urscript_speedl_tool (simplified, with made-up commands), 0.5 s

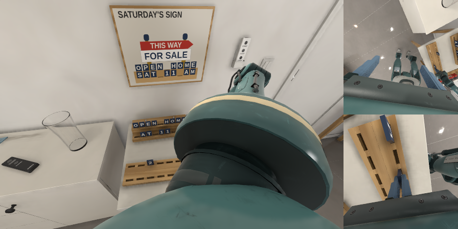R 98 599 279, 1 100 0, 11 0 -99, 7. L -387 107 -36, 0 100 0, 53 0 85, 110. Base. Head -58 40. Camera 648, 0 64 77, 100 0 0

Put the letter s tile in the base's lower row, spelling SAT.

right: speedl(in_tool([-0.010, -0.006, -0.100, 0.00, 0.00, 0.00]), a=5)
right: rq_move(255)
left: speedl(in_tool([0.000, 0.000, 0.000, 0.00, 0.00, 0.00]), a=5)
left: rq_move(0)
set_base([0.000, 0.000, 0.000])
set_head([0.00, 0.00])
